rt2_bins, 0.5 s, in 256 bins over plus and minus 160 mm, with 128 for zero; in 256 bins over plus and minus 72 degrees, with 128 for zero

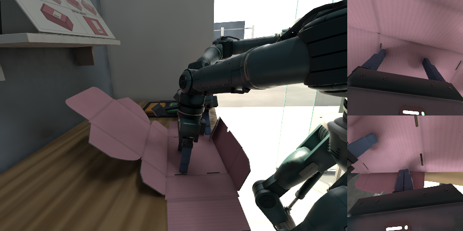R 431 64 36, -14 36 -92, 7 -93 -37, 0. L 505 197 16, 18 2 -98, 14 -99 0, 100. Base. Camera 453 685 303, 14 -94 -32, -99 -13 -5

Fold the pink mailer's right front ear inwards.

0 138 116 132 128 125 123 243 128 128 128 128 128 128 23 128 128 128
